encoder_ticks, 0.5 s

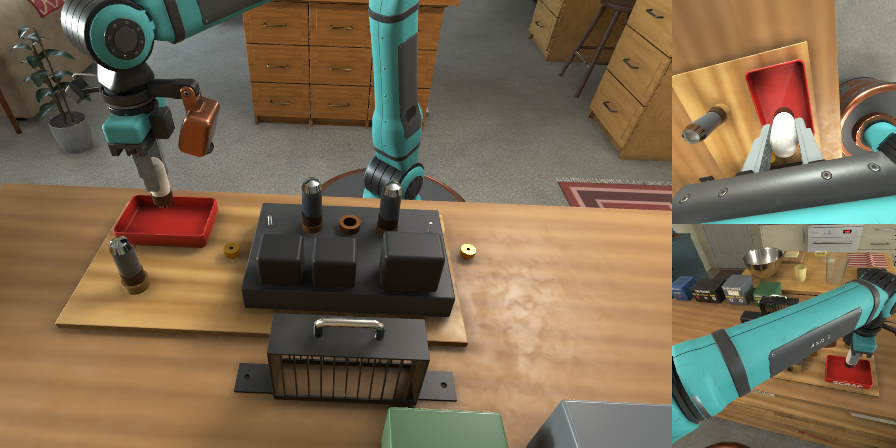R joints 32 6 91 0 84 -133, 618 -352 122, 0 1 -100, -98 -17 0, 30. Base. Camera 1117 36 547, -72 -14 -68, -21 98 2
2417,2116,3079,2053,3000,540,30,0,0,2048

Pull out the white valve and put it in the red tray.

2417,2117,3080,2051,2997,539,0,0,0,2048
